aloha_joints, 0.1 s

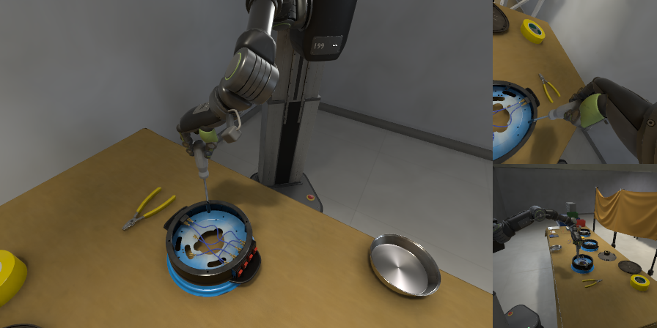R joints 120 22 -6 53 137 82 -71, 485 -448 256, -14 4 -99, -50 -86 4, 18, tips 19 32 113, 25 65 113, 9 66 114, -12 41 61, -26 46 51. Torso joints 832. Camera 909 -435 579, -73 16 -66, 20 98 2
[2.094, 0.387, -0.110, 0.928, 2.388, 1.439, -1.241, 0.21, 0.019, 0.032, 0.113, 0.025, 0.065, 0.113, 0.009, 0.066, 0.114, -0.012, 0.041, 0.061, -0.026, 0.046, 0.051, 0.832]

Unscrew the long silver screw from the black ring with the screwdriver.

[2.096, 0.390, -0.111, 0.944, 2.385, 1.428, -1.232, 0.03, 0.023, 0.070, 0.092, 0.023, 0.046, 0.107, 0.006, 0.047, 0.106, -0.012, 0.041, 0.061, -0.026, 0.046, 0.050, 0.832]
